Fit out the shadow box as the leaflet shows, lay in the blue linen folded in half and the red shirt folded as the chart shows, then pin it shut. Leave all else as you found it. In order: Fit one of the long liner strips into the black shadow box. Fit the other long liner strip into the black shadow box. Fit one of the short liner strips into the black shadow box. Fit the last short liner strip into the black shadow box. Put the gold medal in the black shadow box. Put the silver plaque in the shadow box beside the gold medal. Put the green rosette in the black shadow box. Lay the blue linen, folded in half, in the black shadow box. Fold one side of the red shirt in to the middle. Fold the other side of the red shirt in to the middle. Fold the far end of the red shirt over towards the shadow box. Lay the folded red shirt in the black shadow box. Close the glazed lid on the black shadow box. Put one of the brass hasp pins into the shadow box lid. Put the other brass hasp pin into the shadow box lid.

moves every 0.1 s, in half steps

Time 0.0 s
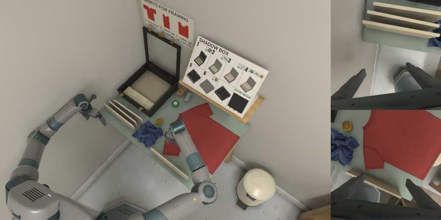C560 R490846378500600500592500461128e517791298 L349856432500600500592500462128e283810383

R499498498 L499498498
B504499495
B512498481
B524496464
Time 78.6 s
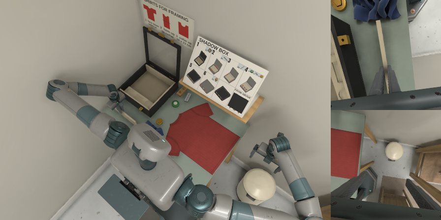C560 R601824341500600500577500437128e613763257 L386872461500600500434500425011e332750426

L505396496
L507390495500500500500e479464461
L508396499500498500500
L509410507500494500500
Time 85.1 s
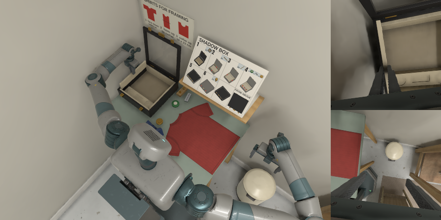C560 R601824341500600500577500437128e613763257 L406856534492599507575511435011e370777455

hold
hold
L500498496
hold
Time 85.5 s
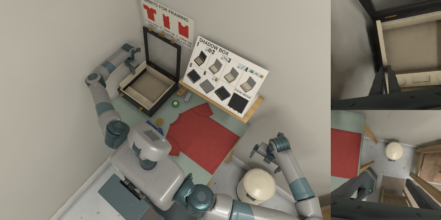C560 R601824341500600500577500437128e613763257 L406857534492599507575511435011e371777455

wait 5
L499494496
hold
hold
hold
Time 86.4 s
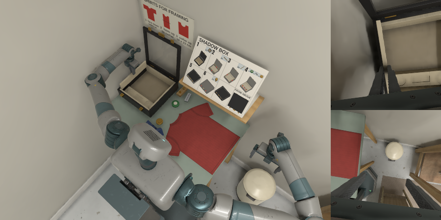C560 R601824341500600500577500437128e613763257 L406856534492599507575511435011e370777455

L499498496
L499500496
L499504496
L497508499
L497508499
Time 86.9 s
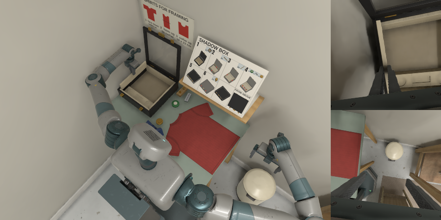C560 R601824341500600500577500437128e613763257 L405858534492599507575511435011e370778455

L497508499
L499508498
L499508498
L499508498
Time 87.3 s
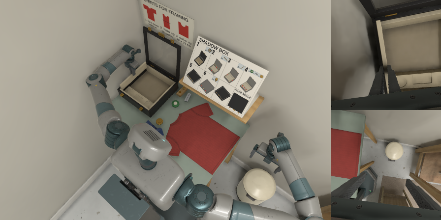C560 R601824341500600500577500437128e613763257 L405860534492599507575511435011e371778455

L497508499
L497508499
L497506499
L499506498
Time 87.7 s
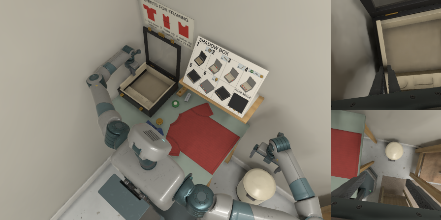C560 R601824341500600500577500437128e613763257 L405861535492599507575511435011e371779455

L499506498
L499508498
L499508498
L499506498
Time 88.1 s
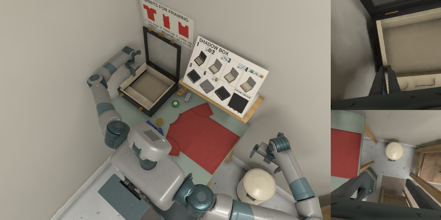C560 R601824341500600500577500437128e613763257 L405863535492599507575511435011e372780455

L499504498
hold
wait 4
L499498496
L499502496
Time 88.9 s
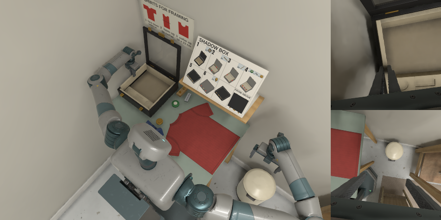C560 R601824341500600500577500437128e613763257 L405864535492599507575511435011e372781455

hold
L501504497
L501504497
L501504497
